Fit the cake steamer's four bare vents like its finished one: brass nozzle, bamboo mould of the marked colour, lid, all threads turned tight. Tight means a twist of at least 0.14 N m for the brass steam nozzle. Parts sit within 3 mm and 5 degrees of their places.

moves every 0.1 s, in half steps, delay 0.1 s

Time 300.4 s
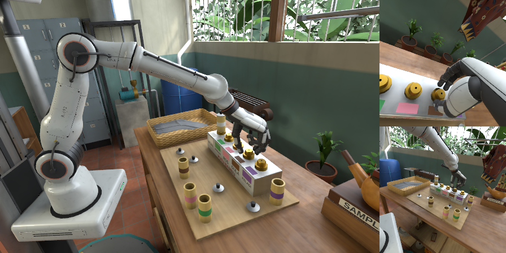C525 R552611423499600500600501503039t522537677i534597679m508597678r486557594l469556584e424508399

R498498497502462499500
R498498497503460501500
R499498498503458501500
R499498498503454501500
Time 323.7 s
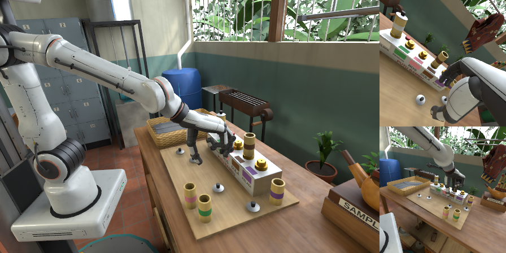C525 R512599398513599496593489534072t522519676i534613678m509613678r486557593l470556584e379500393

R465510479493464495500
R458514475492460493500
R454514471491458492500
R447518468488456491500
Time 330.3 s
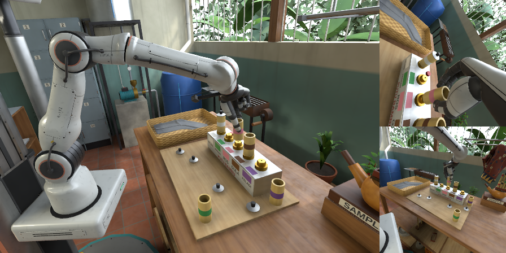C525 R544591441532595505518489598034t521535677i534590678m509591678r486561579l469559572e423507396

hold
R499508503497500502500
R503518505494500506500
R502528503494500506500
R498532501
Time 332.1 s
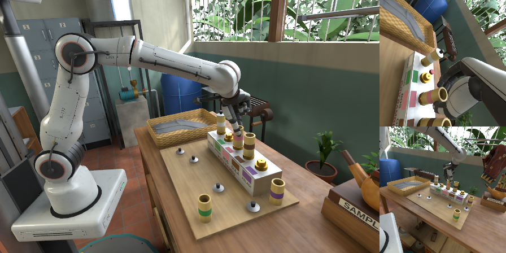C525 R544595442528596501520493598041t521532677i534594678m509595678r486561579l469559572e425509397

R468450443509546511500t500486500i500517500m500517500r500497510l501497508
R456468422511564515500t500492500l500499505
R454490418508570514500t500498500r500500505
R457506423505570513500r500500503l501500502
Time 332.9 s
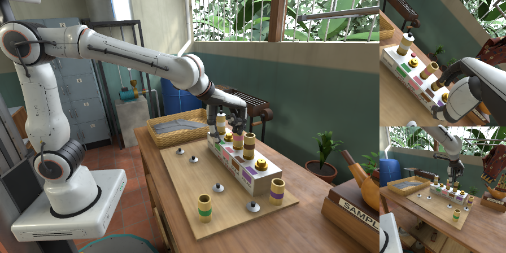C525 R529589414510599496588493547072t521520677i534613678m509614678r486558592l469556582e397500393

R475512459497544499500
R476512461497544499500l501499501
R477510463499542498500l501499501
R478510464500540496500
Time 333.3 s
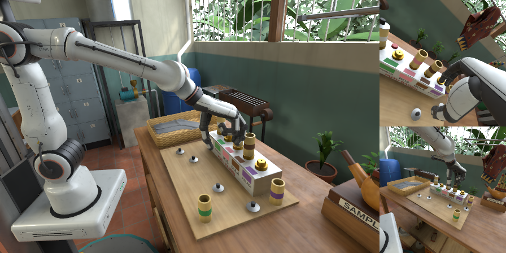C525 R523592405509599493599492514072t521520677i534613678m509614678r486558594l470556584e387500392

R479510466499538494500
R478510464499538494500
R476512461499540494500
R475512459501544493500
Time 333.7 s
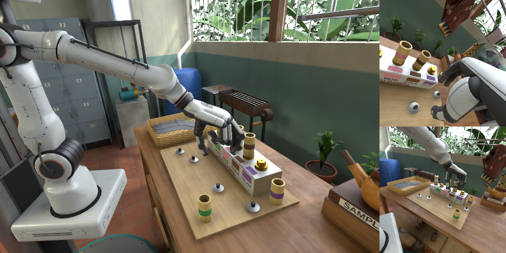C525 R518594397511599492598487484072t521520677i534613678m509614678r486558594l470555585e381500392

R473514456503546489500
R469516449504550486500
R465520442505554484500
R459522436507558480500
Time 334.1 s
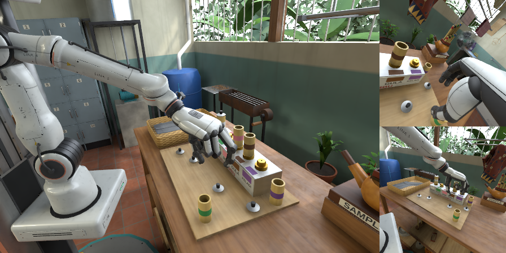C525 R512597387517598491584480450072t521520677i534613678m509614678r486558594l470555585e377500391

R455532429509562479500
R455544429511560478500
R466552444507544484500
R482546469503524494500
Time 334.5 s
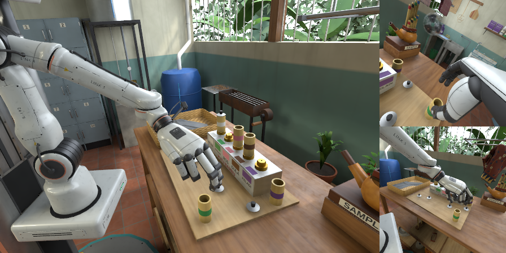C525 R504605372530595489551475418072t521520677i534613678m509614678r486558594l470555585e375501391

R493530488501512497500
R496512498
hold
hold
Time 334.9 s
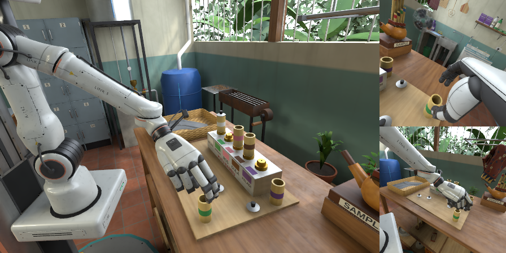C525 R502610370531594488544475414072t521520677i534613678m509614678r486558594l470555585e379500391

hold
hold
R500500500
hold
R500500500
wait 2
R500508500t501505500i500495500m500494500
R500520500
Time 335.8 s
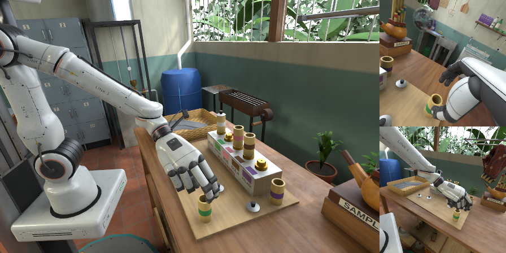C525 R502610370531594488544474414072t521520677i534613678m509614678r486558594l470555585e380500391

R499536498t500505500i500495500m500494500
R501544497500502500500t500504500i500495500m500494500
R501544497t500504500i500495500m500494500
R500536500t500504500i500495500m500494500
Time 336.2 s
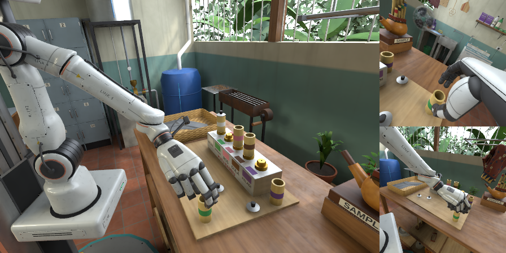C525 R502617370531594488544475414060t521525677i534607678m509606678r486558594l470555585e386500392

R497526499t500504500i500495500m500494500
R497518499t500504500i500495500m500494500
Rt500504500i500495500m500494500
R500500500t500504500i500495500m500494500
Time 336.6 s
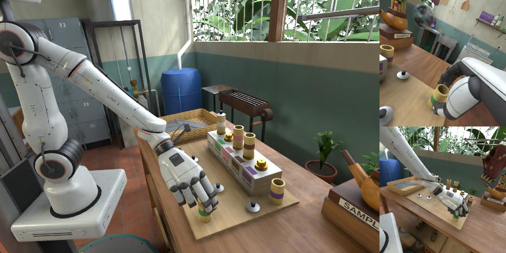C525 R502624370530594487543475414048t522530677i534600678m509598678r486558594l470555585e391500393

Rt500505500i500495500m500494500
Rt500505500i500495500m500494500
Rt499500500i500495500m500499500
Rt500503499i500499500m500497499
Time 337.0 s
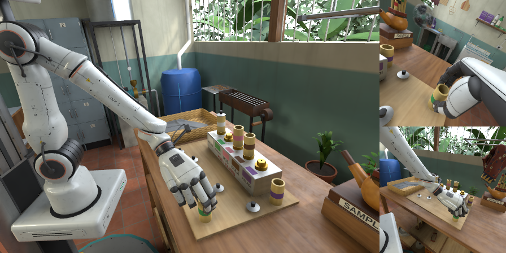C525 R502624370531594488543475414038t522534677i534594678m509592679r486558594l470555585e392500393

Rt500510498i499497499m499495498r500500497l500500498
Rt501516497i499496498m499493497r500500496l501500496
Rt501517496i499494498m499492497r500500496l501501496
Rt501517496i499493498m500491497r500500496l501501496
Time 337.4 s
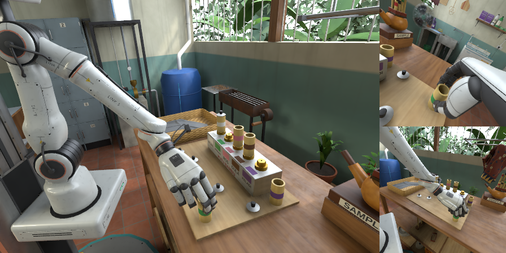C525 R502624370531594488543475414036t522535677i534593678m509591678r486557592l470555583e392500393

Rr500500496l501501496
Rt501516497r500500496
R500496500r500501496l500501497
R500480500r499501496l500501497
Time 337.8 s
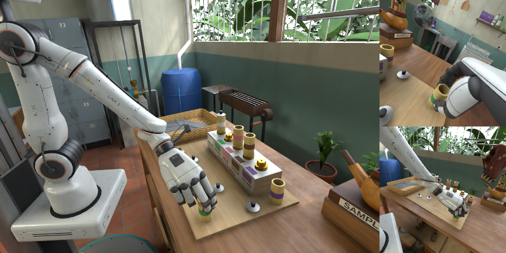C525 R502624370531594488543475414035t522536677i534593678m509591678r486557587l470557578e392500393

R500460504
R503438514501494502500r499501496l500501497
R511424528501490502500
R520418551501484502500
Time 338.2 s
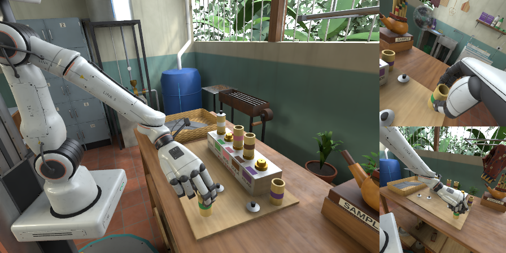C525 R503616372531595488545475414035t522535677i534593678m509591678r486558583l470558574e385500392

R530420573501478502500r500502498l500501499
R537426589502472503500
R540438599500470504500
R540446604501468502500
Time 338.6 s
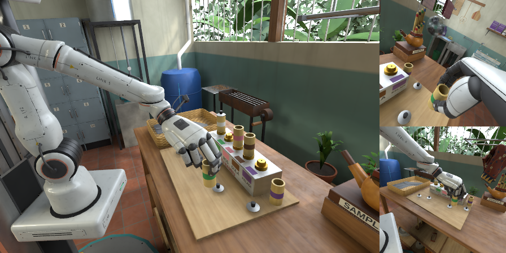C525 R509599387530595493558476422035t522535677i534593678m509591678r486560580l469559572e377500390

R541452605503466501500
R543450609503464501500
R546450610503464501500
R544452606503466498500
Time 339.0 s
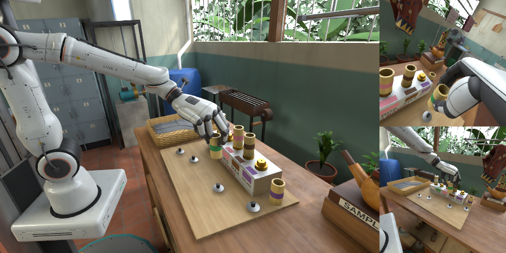C525 R518588410529596500576477439035t522536677i534593678m509591678r486560580l469559572e381500390

R541454605503466498500
R542454607502466496500
R542458607504468495500
R545472612504472495500
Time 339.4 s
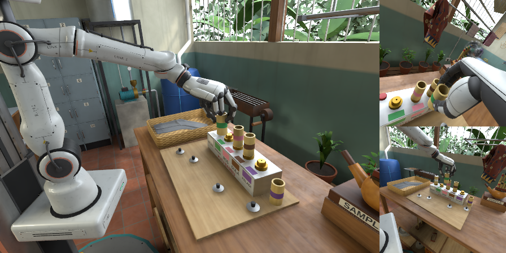C525 R528577434529595507588477459035t522536677i534593678m509591678r486560580l469559572e388500393

R543496609504474495500
R533542583502482496500
R522578552502488496500
R511582524
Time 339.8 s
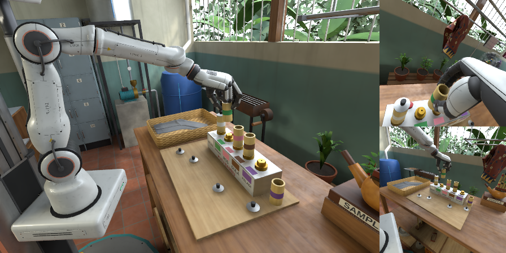C525 R536577457528595513594475476035t522536677i534593678m509591678r486560580l469559572e399501400

R500562504
R496534498
hold
hold
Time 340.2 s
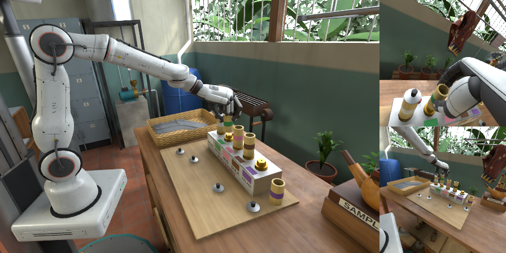C525 R538591460529595515594475478035t522536677i534593678m509591678r486560580l469559572e404502403

hold
hold
Rt500516496r500501499
R498498497
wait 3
R503506498500500504500
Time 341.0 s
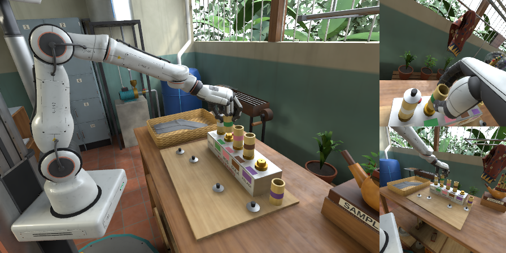C525 R538591460529594515594475478035t521536677i534593678m509591678r486561579l469559572e404502403

R507516501500500509500
R506528499
R503532498500500504500
R501526497
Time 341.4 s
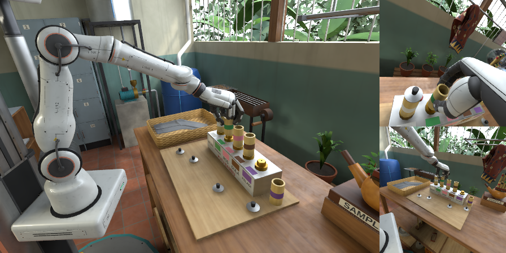C525 R539596460525596515595479478035t521536677i534593678m509591678r486561579l469559572e407503404

R499518498
hold
R496500498
hold
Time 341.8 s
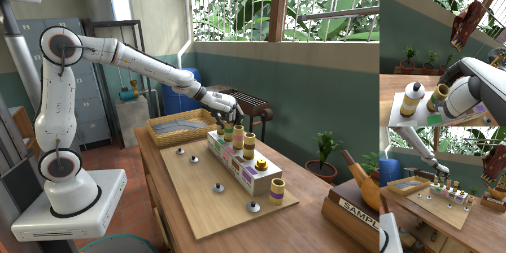C525 R539599460524596515595480478035t521536677i534593678m509591678r486561579l469559572e409504405

hold
Rt500512497i499495499m500494498
R499498498t500504499i500498499m500498499
Rt500499500i500501500m500501500
R499496498t500499500m500501500
R498484497t500498500i500502500m500502500
R499468494t500498500i500503500m500502500
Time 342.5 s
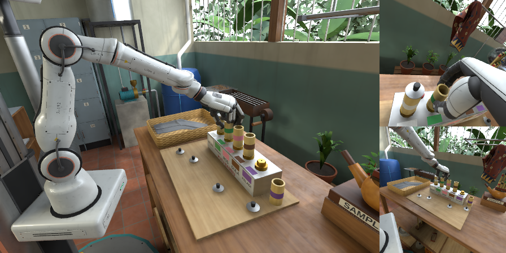C525 R539599460524596515595480478039t521533677i534594678m509593678r486561579l469559572e409504405

R501450486499496498500t500495500i500506500m500507500r500499502l500499502
R508444473497494499500t500491500i500511501m500514500
R517442445493488499500t500487500i500515501m500517500r500497509l501497507
R526452416488482500500i500512500m500513500r500498506l501499504
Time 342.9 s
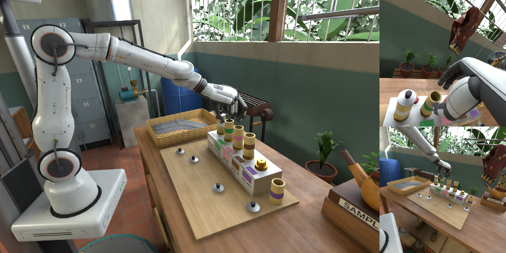C525 R541589456524596514596479481055t521527677i534603678m509603678r486560581l468558574e406503403

R530472403487480498500t500495500i500507500l501498508
R530490407487480498500r500498505l501499506
R529502413487480498500i500501500
R527504418487480498500r500499504
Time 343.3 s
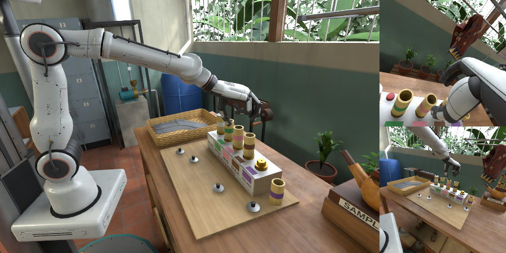C525 R547584436523597509597477498072t521519677i534613678m509613678r486557590l470556583e404502398

R522508425488480500500r500500502l500500501
R521508431488482500500r500501502
R521508431488482500500
R521506431488482500500
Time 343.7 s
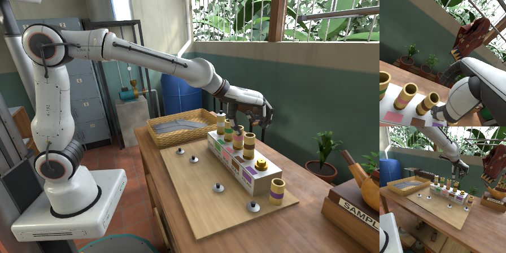C525 R553586420522598504596478515072t521519677i534613678m509613678r486557593l469556584e408502395

R522510425488482500500
R527514418487480501500
R528522408487476501500
R532536402485476502500
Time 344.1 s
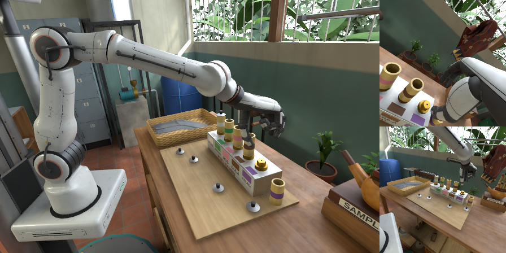C525 R559589403521598498593481531072t521519677i534613678m509613678r486557593l469556584e415504392

R528552408488478502500
R523570427489482501500
R515574450491486500500
R505562476
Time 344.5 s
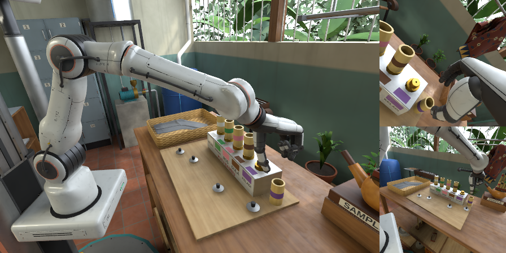C525 R565602385519598493587486547072t521519677i534613678m509613678r486557593l469556584e427510386

R500542491
R497520499
hold
hold
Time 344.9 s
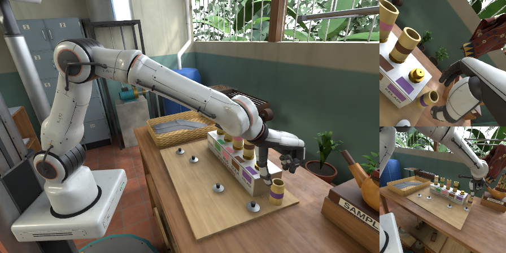C525 R565610382520598492586487548072t521519677i534613678m509613678r486557593l469556584e432512384

hold
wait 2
R498496501
hold
R498498501
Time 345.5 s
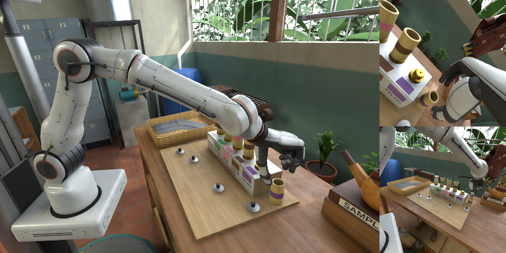C525 R565610383520598492587487548072t521519677i534613678m509613678r486557593l469556584e431512384

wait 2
R498508501t500502500i500498500m500497500
R498518501t500505500i500495500m500494500
R498534501t500505500i500495500
R498542501499500498500t500505500i500495500m500494500
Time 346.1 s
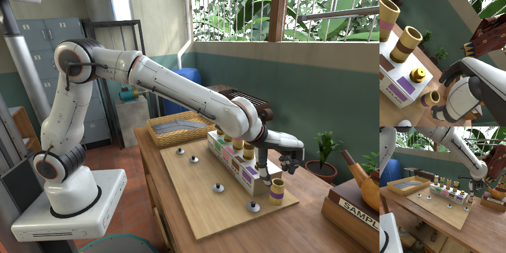C525 R565612383520598492587487548068t521521677i534611678m509610678r486557593l469556584e432513384

R497542499t500504500i500495500m500494500
R497536499t500504500i500495500m500494500
R499524498t500504500i500495500m500494500
R498516501t500504500i500495500m500494500
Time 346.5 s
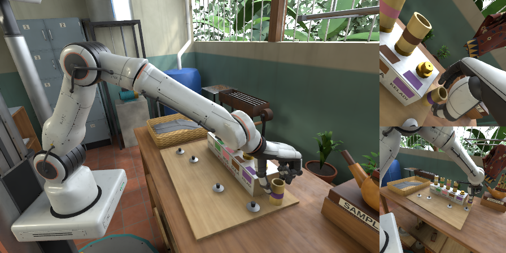C525 R565621383520598491587487548055t521527677i534604678m509602678r486557593l469556584e435515384

R497508499t500504500i500494500m500494500
Rt500505500i500494500m500494500
Rt500505500i500494500m500494500
Rt500505500i500494500m500494500
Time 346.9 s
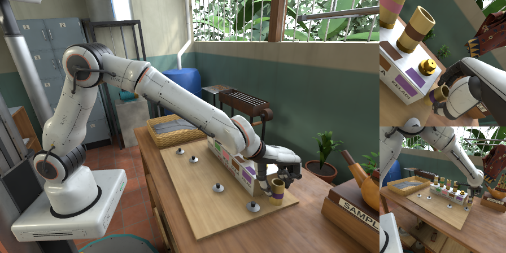C525 R565624383520598491587486548043t522531677i534597678m509595678r486557593l469556584e436515384

Rt500505500i500494500m500494500
Rt499500500i500494500m500499499
Rt500503500i500499500m500497499
Rt500509498i499498499m500495498r500500499l501500499
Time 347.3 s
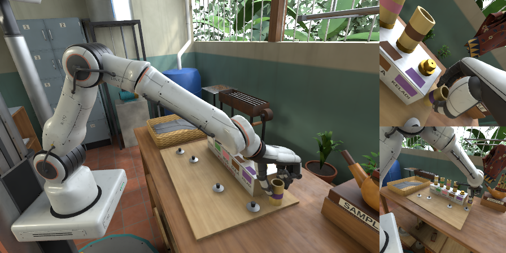C525 R565624383520598491587486548036t522534677i534591679m509591679r486557593l469556584e436515384

Rt501516496i499496498m500493497r500500496l501501496
Rt501518496i499493498m499491497
Rr500500496l501501496
Rr500500496l501501497
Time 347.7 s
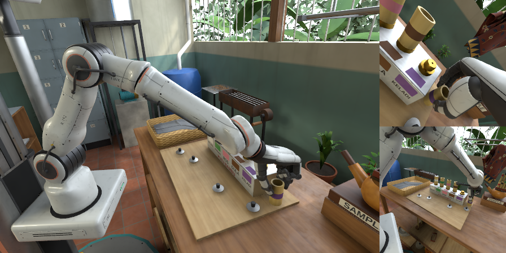C525 R565624383520598491587486548034t522535677i534591678m509591678r486557590l470556581e436515384

R498496501r500500496l501501497
R498484501r499501496l500501497
R500468500r499501496l500500497
R499444498r500501496l500501497
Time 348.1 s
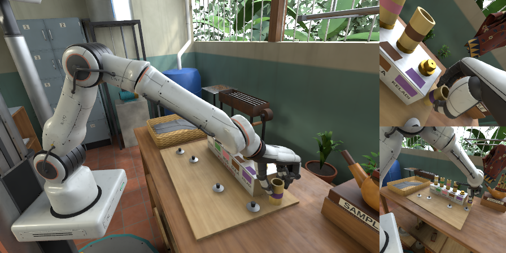C525 R565623383520598491586487548034t522535677i534591678m508591679r486557585l470558577e436515384

R497424499
R496402505500494500500r500501497l500501497
R493392513501484502500
R485396531501466502500r499502498
